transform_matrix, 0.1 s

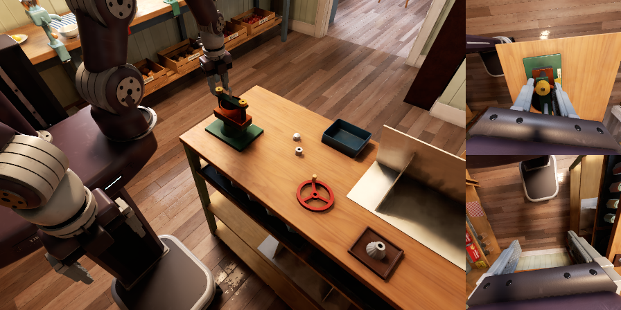R 285 -9 265, 0 0 -100, 0 100 0, 94. L -1 549 177, 0 1 -100, 33 94 0, 38. Base. Camera 579 22 693, -48 46 -75, 75 66 -7
right matrix: -1.000 0.000 -0.001 0.285 0.000 1.000 -0.002 -0.009 0.001 -0.002 -1.000 0.265; gripper: 0.094
left matrix: -0.944 0.329 -0.004 -0.001 0.329 0.944 0.006 0.549 0.006 0.004 -1.000 0.177; gripper: 0.038
base: 0.000 0.000 0.000

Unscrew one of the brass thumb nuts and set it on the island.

right matrix: -1.000 0.000 -0.001 0.285 0.000 1.000 -0.001 -0.009 0.001 -0.001 -1.000 0.265
left matrix: -0.829 0.560 -0.008 0.000 0.560 0.829 0.007 0.548 0.011 0.001 -1.000 0.177; gripper: 0.000
